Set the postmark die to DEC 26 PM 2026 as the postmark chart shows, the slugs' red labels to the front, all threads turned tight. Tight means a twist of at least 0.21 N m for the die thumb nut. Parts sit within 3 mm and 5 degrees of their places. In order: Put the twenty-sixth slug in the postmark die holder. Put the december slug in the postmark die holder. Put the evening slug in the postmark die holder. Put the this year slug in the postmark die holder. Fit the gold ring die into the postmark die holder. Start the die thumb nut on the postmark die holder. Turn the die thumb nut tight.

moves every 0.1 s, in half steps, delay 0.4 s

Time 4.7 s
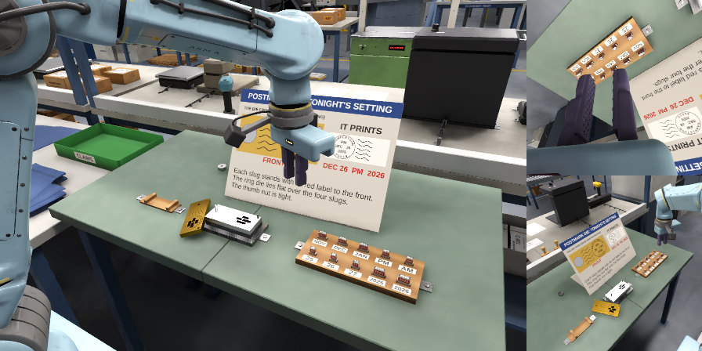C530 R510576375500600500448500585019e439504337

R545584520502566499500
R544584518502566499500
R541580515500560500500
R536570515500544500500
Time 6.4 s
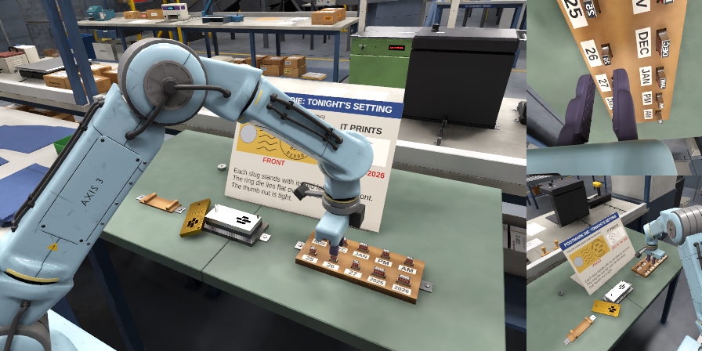C530 R532621385500600500549500587019e468527359

R499516498
R500508500
hold
R500500500
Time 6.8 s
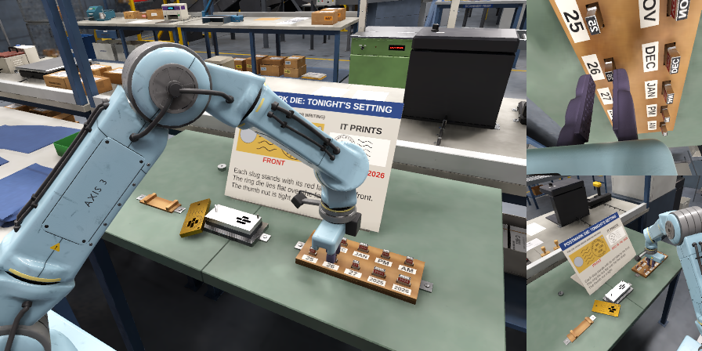C530 R531627385500600500549500587019e469528360

R500500500497500500481
hold
R500500500500500500500
hold
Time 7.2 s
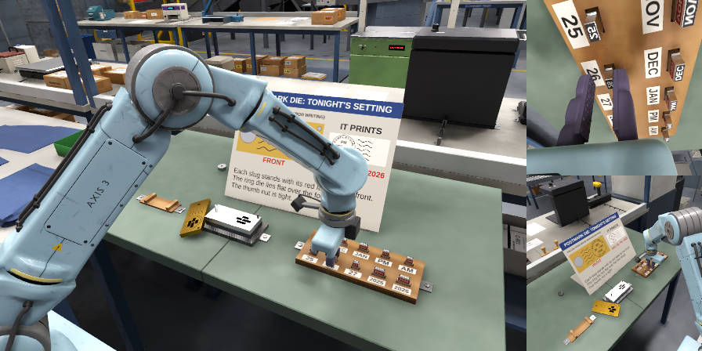C530 R531628385500600500549500587019e470529360

R500500500
hold
hold
hold
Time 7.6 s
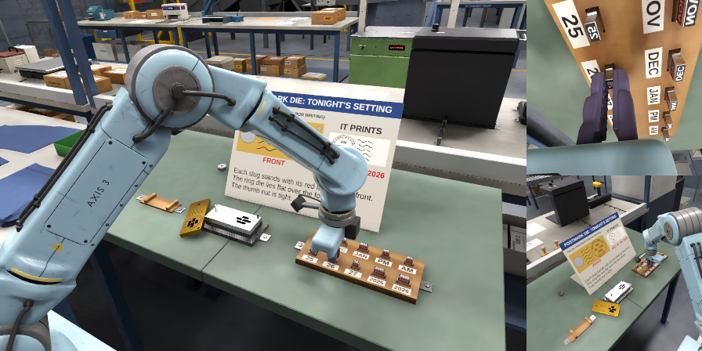C530 R531628385500600499549501587006e470529361

R500482500
R498460501
R488440507
R477430516
R453440531e455464493
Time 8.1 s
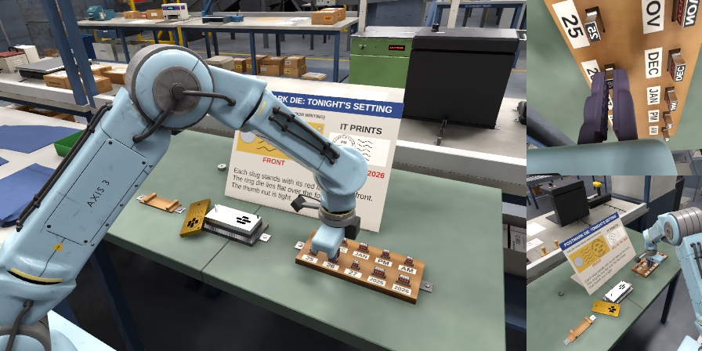C530 R531628385500600499549501587006e470529361

R431460545
R415482555
R408492558
R408498558
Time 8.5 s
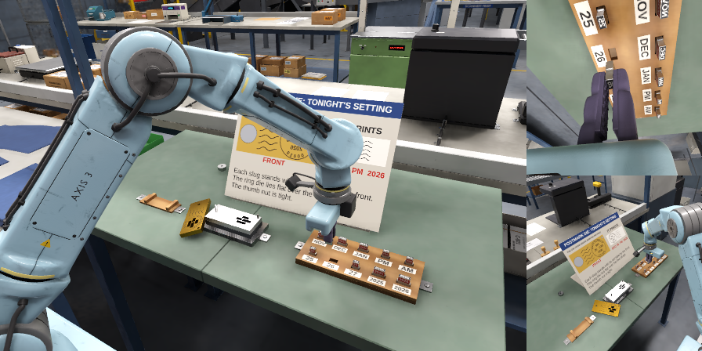C530 R527615387501600499549500587006e464524359

R408500558
R406502560
R411502556
R420510551
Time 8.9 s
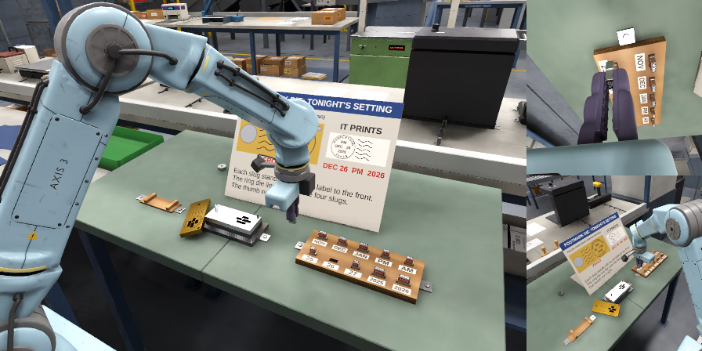C530 R508611399501600499549500587006e452517361

R435518541
R459524526
R482524513
R495516504
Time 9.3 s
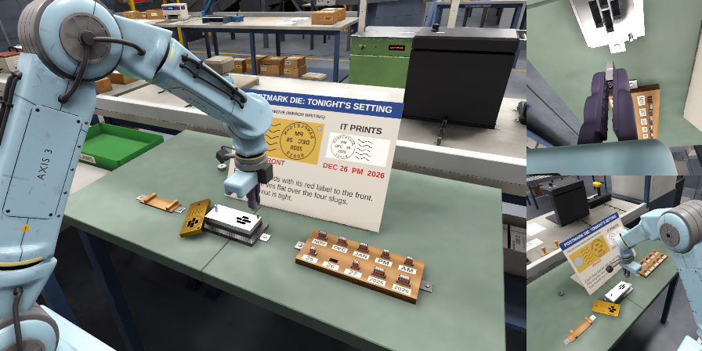C530 R488611412500600499549500587006e441514365

hold
hold
hold
hold
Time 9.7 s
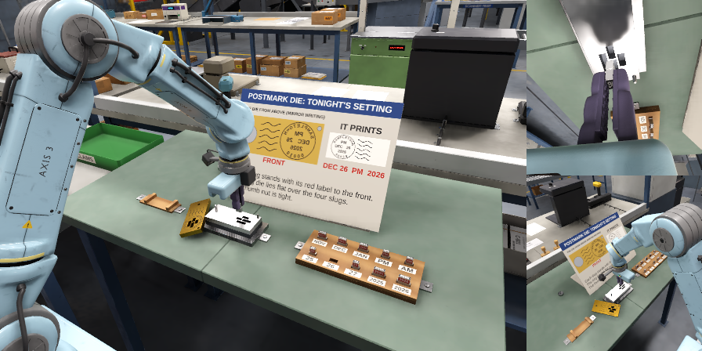C530 R480616417500600499549501587006e438515369

hold
R500502500
R500506500
R498510501
R497512500
R499510498
R500510500
R500512500
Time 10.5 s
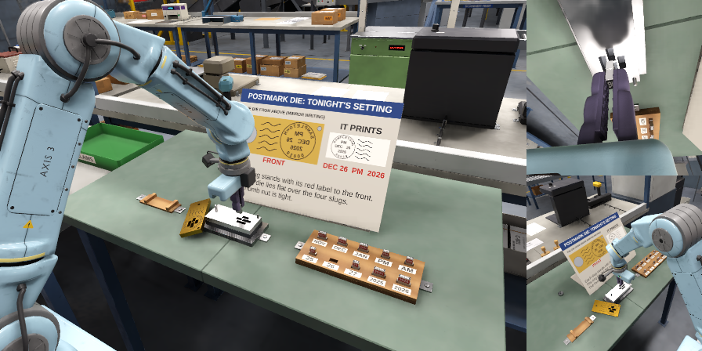C530 R480617417500600499549501587006e438515370

R500512500
R499510498
R500510500
R500510500
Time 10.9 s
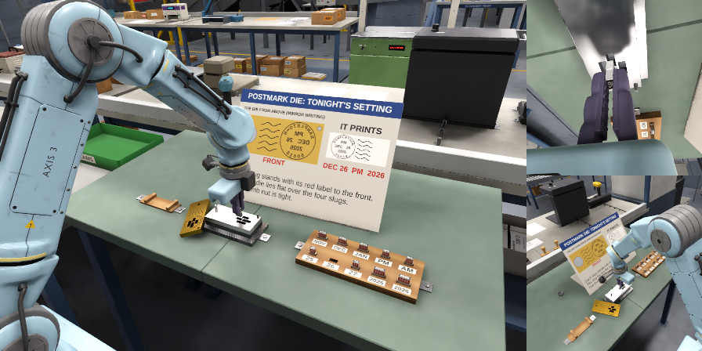C530 R480619417500600499549500587006e439516371

R500514500
R500512500
R500510500
R500508500
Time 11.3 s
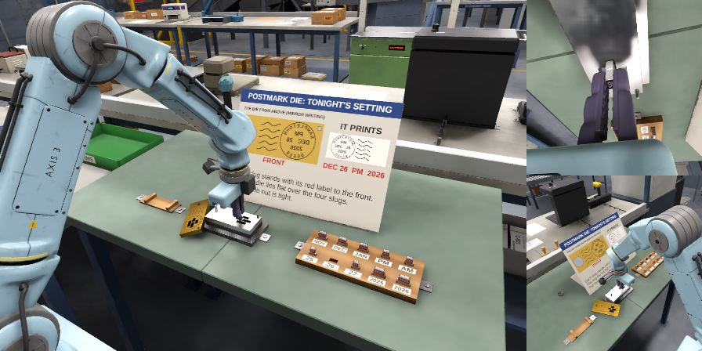C530 R480622417500600499549500587006e439517372

hold
hold
R500500500
hold
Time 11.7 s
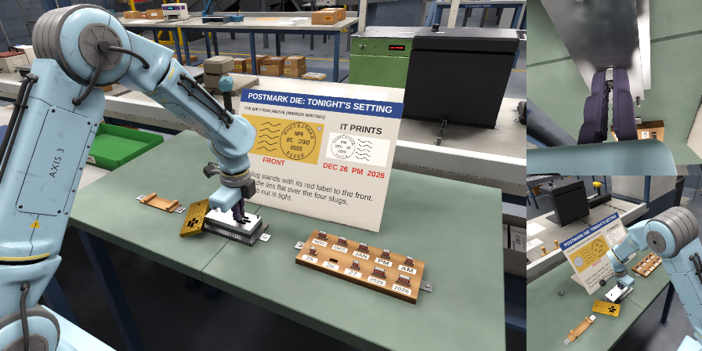C530 R480624417500600499549501587006e440518373

hold
hold
R500500500500500500510
R500500500500500500507
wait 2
R500500500
R501500502
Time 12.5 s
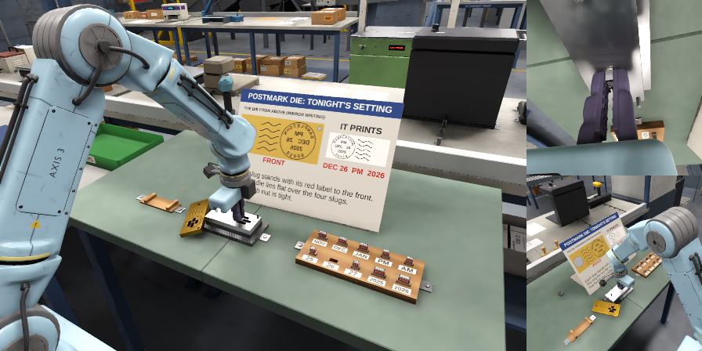C530 R480624417500600499549500587009e440518373

R503494500
R503482500
R509474498
R526478491
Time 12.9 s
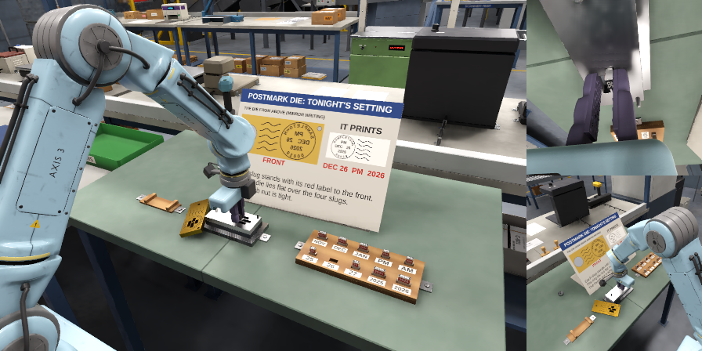C530 R480624417500600499549500587013e440518373

R554486481
R582492473
R598496468500500500506
R601500465
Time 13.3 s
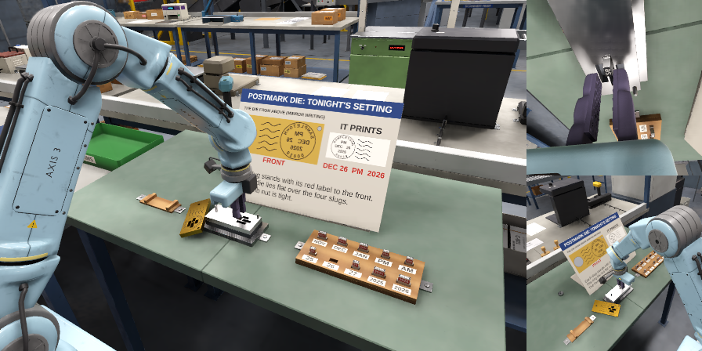C530 R482620417500600499549500587013e439517372

R604502463
R604502466
R602500467
R600500467
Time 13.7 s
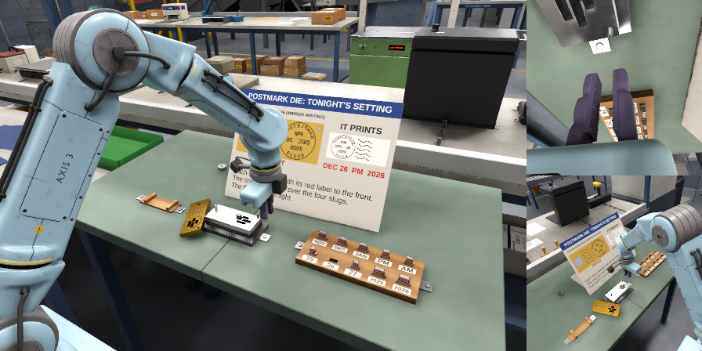C530 R500619411500600499549501587016e447519370

R591504469
R575508474
R551512483
R526516491
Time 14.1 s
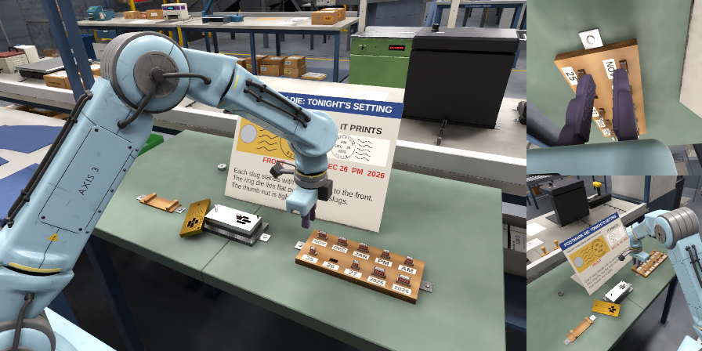C530 R523619403500600499549501587019e461526368

R510516497
hold
hold
R499508498
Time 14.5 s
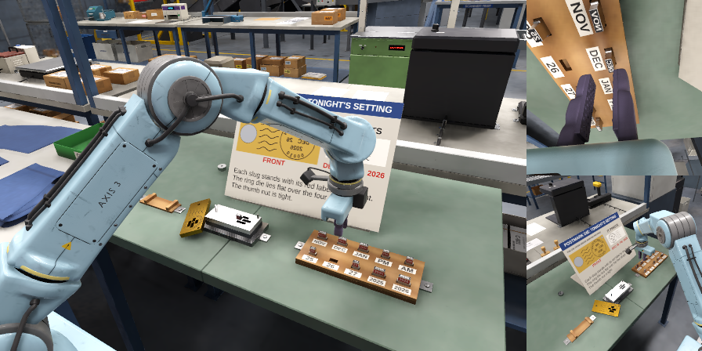C530 R538621398500600499549501587019e471534366

R497518497
R497522497
R497522497
R499518498
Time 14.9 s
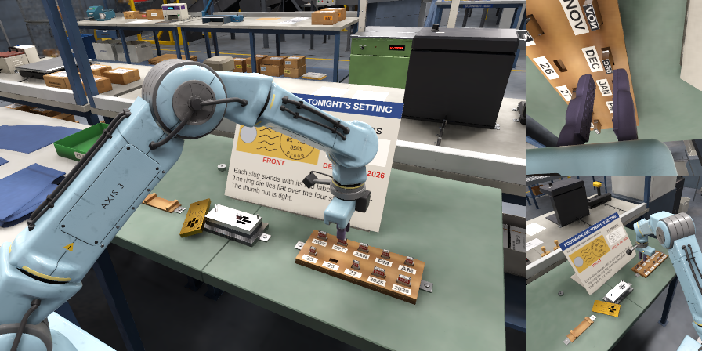C530 R538622398500600499549500587019e472535366

R500514500
hold
hold
R500500500500500500481
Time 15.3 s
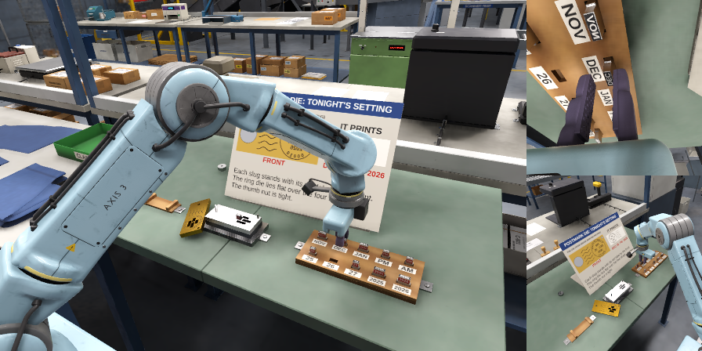C530 R538627397500600499549501587019e473536367

hold
R500500500
hold
hold
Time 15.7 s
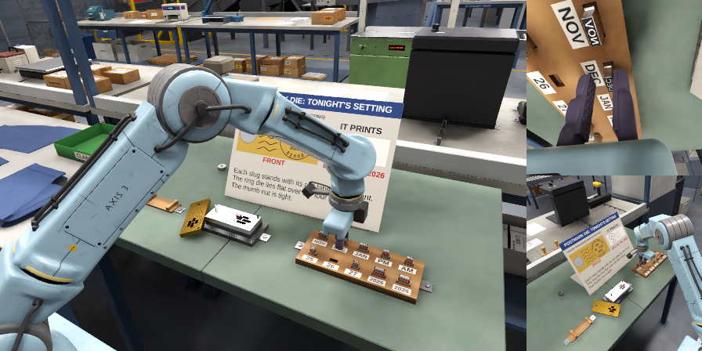C530 R538628397500600499549500587019e474537367

hold
hold
hold
R500482500
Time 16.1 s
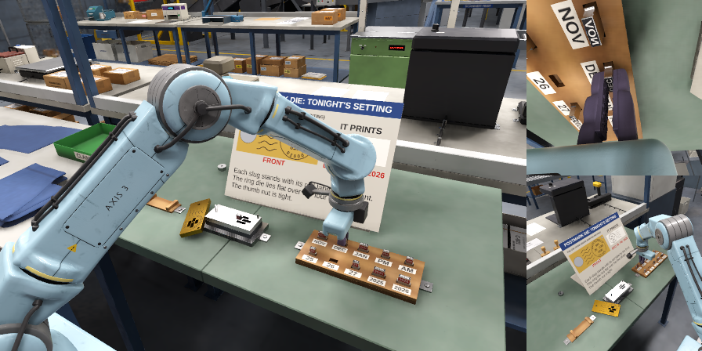C530 R538629397500600499549500587006e474537367

R498462501
R490442503
R478434508
R453442516
R428458523
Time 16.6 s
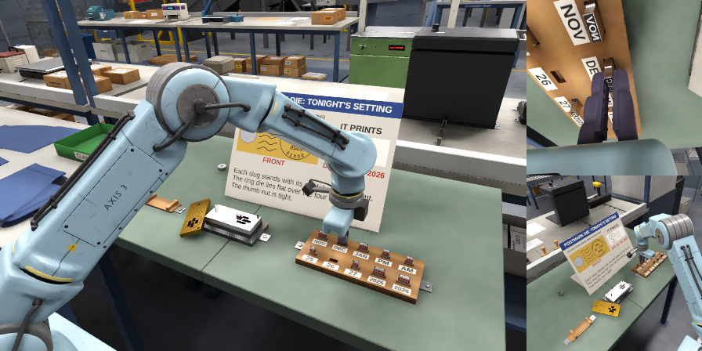C530 R538626397500600499549500587006e473536367

R411478530e442456496
R402490532
R401498531
R399500532
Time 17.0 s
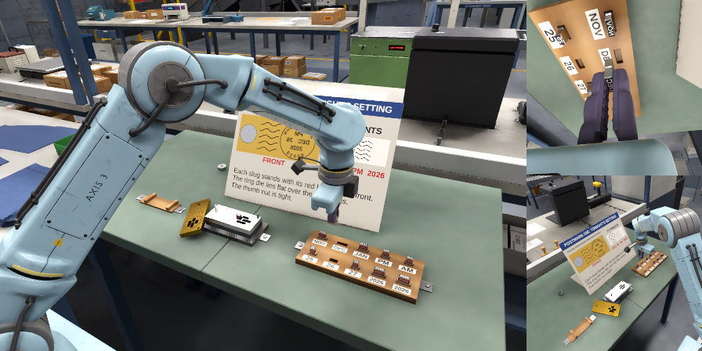C530 R530613400501600499549500587006e466529366

R400500533
R402504532
R417510528
R433516522
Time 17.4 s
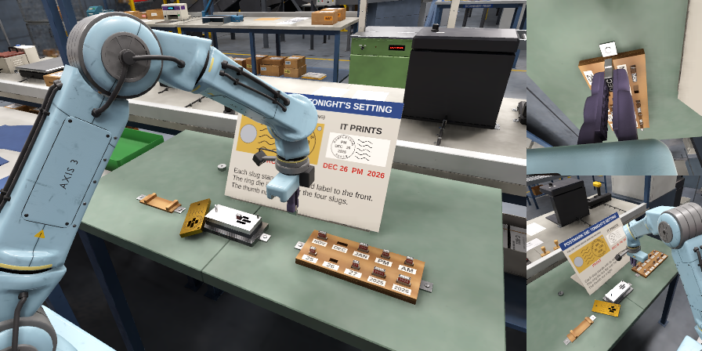C530 R509611406501600499549500587006e453520366

R461522512
R481524505
R494516502
hold
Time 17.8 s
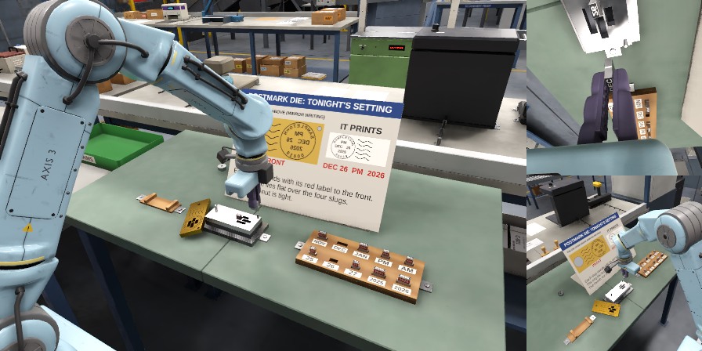C530 R489613413501600499549500587006e441515367

hold
hold
hold
R500504500
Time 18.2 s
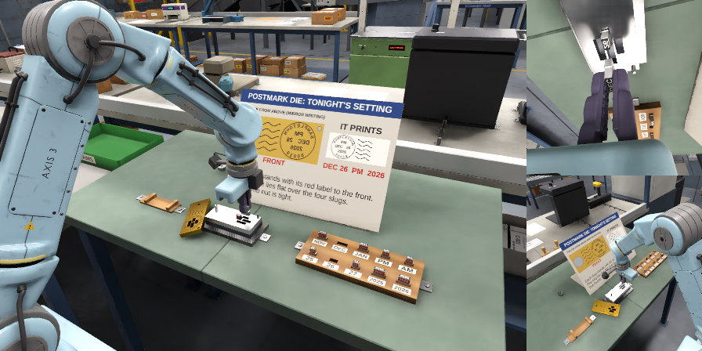C530 R485617414500600499549501587006e440515369

R500508500502500499500
R501510502
R500510500
R500512500
R500512500
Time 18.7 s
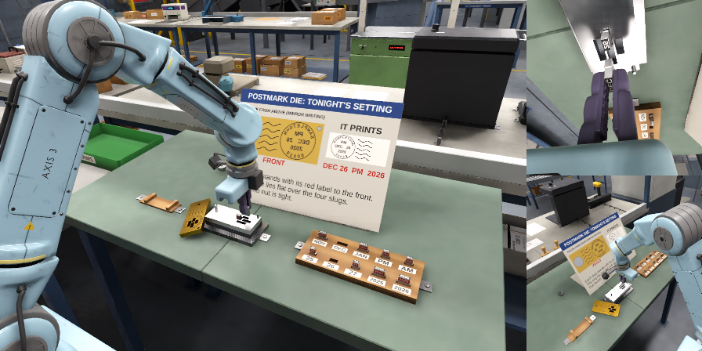C530 R485617414500600499549500587006e440515369

R500510500
R500510500
R500510500
R500510500
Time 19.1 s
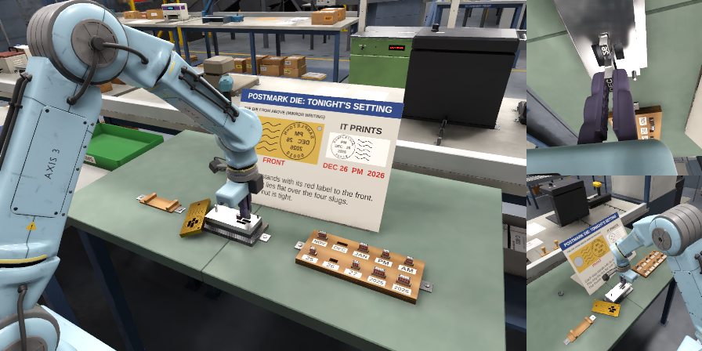C530 R485620414501600500549500587006e440516370

R500510500
R500510500
R500510500
R500510500
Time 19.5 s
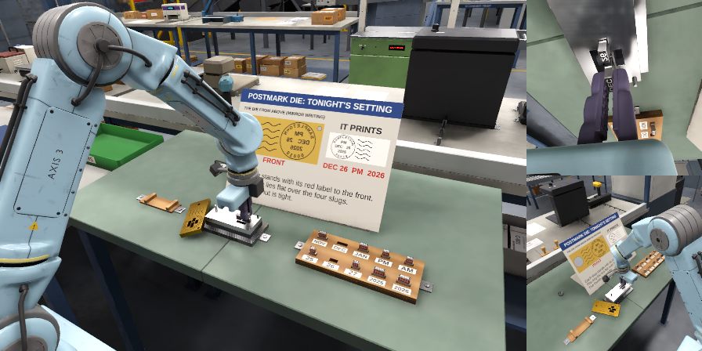C530 R485622414501600500549500587006e441517371

hold
R500502500
hold
hold
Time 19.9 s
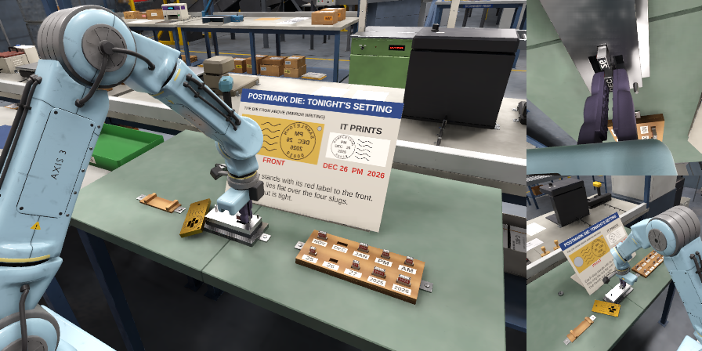C530 R485624414501600500549500587006e442518372

R500502500500500500510
R500502500500500500507
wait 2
R500500500
R501498502
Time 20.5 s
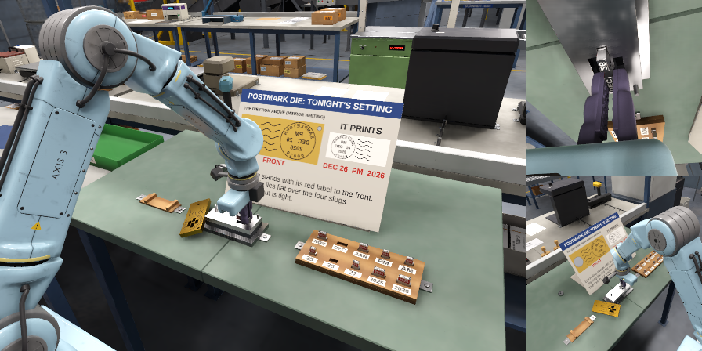C530 R485625414501600500549500587008e442518372

R501490502
R501476502
R510472497
R527480488500504500500
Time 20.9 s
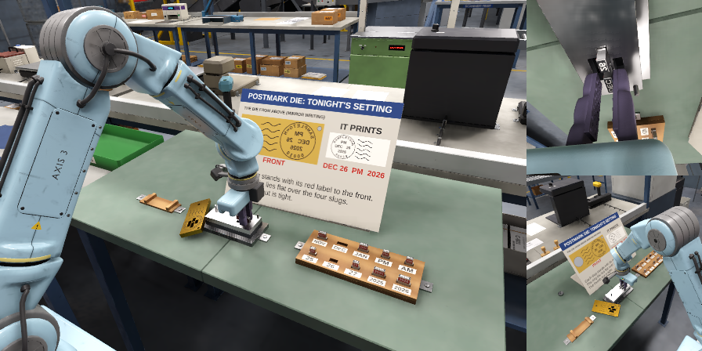C530 R485625414501600500549500587013e442518372

R553488479500518500500
R578494469500540500500
R593498464500556500512
R597500461500566500500
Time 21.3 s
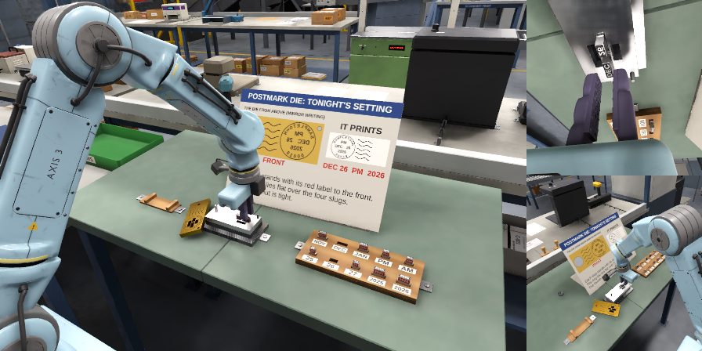C530 R486620414501600500549500587013e442517371

R597500461500568500500e549528503
R597500461500566500500
R599500459502566499500
R599500462502566499500
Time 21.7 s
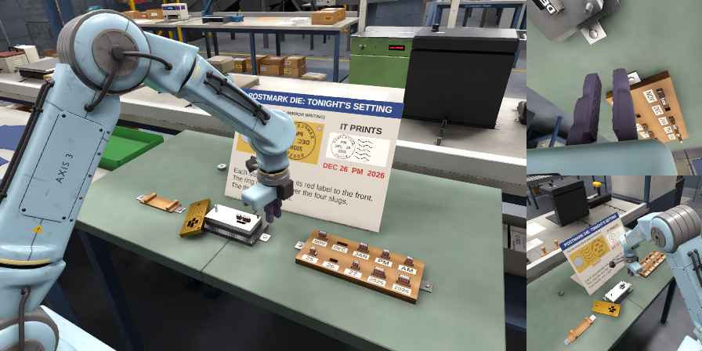C530 R504619407500600500575500566016e448520370

R597500461500566500500
R597502461500568500500
R596502462499566498500
R591502463499560498500
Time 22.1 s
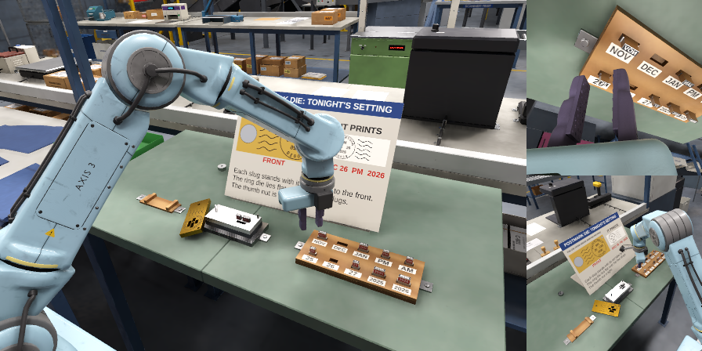C530 R526619398500600500598500520025e459527371

R581506469502548499500
R565508475502530499500
R541512484500512500500
R519516492
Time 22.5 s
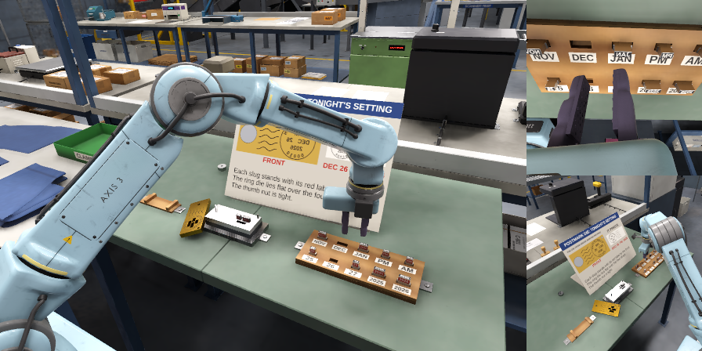C530 R547619390500600499595500469025e471539373

R506514498
R502506499
hold
hold
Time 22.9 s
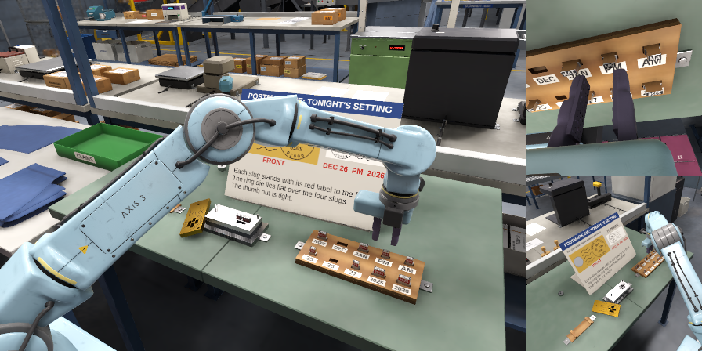C530 R559621385499600499587501451025e482550371

hold
R498508501
R497516503
R497522503
R498522501502500499500
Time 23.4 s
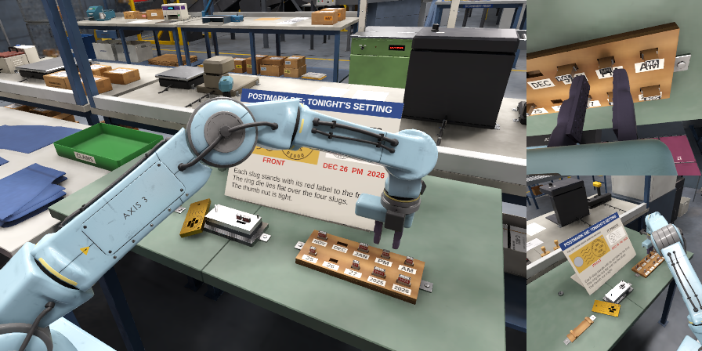C530 R560622385500600499588500452025e483551370

R498518501
R498512501
hold
hold
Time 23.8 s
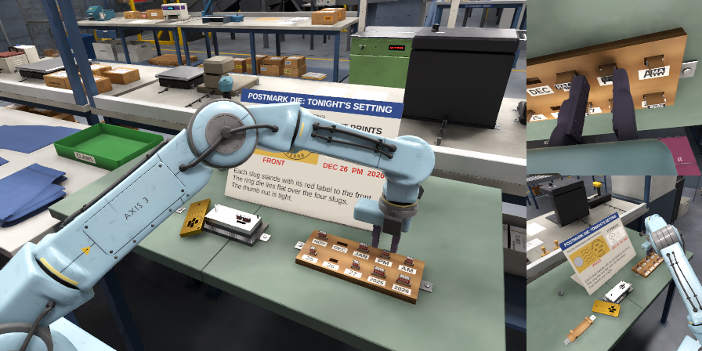C530 R559626385500600500588500452025e483552371

R502500499500500500483
hold
hold
hold
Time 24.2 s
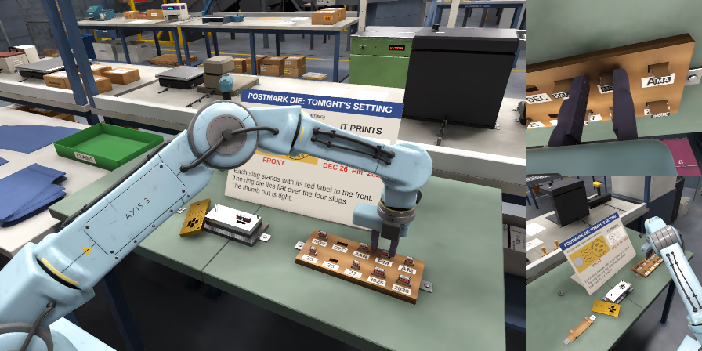C530 R559628386500600500588500452025e483552372

hold
hold
hold
hold
